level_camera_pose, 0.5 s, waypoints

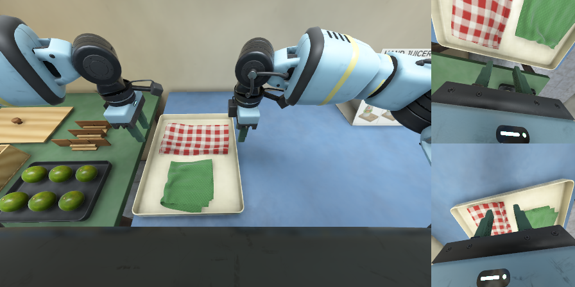R 78 344 296, 1 100 1, 1 1 -100, 44. L -223 335 289, 0 100 0, 2 0 -100, 44. Base. Head 0 54. Camera 493, 0 81 59, 100 0 0
R520586324501600501501501400044 L444584322500600500502500400044 B500500500 E500500

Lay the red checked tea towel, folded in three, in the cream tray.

R541573313501600501500501400044 L434570311500600500502500400044 E499500
